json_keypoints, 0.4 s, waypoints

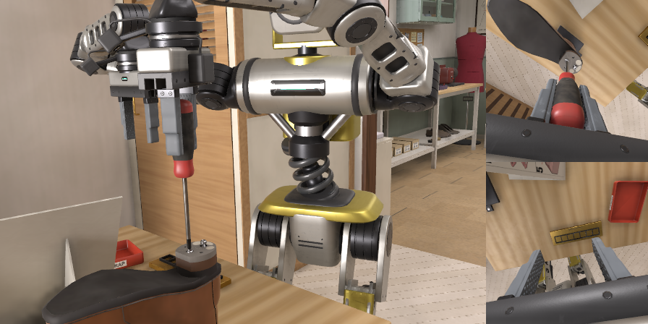R 330 -240 333, 0 0 -100, -32 -95 0, 66. L 543 -13 363, 0 0 -100, -100 -8 0, 29. Base. Camera 1068 325 470, -88 -42 -21, -42 91 -4
{"right": {"points": [330.3, -240.8, 452.8, 343.6, -199.7, 332.9, 316.5, -281.3, 332.8]}, "left": {"points": [543.3, -12.4, 483.3, 519.0, -14.5, 363.3, 567.6, -10.5, 363.3]}, "base": [0.0, 0.0, 0.000]}

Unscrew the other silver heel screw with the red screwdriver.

{"right": {"points": [330.2, -240.9, 452.7, 343.6, -199.7, 332.8, 316.5, -281.4, 332.6]}, "left": {"points": [543.1, -11.8, 484.1, 536.5, -4.3, 364.1, 549.5, -19.8, 364.1]}, "base": [-0.1, 0.0, 0.000]}
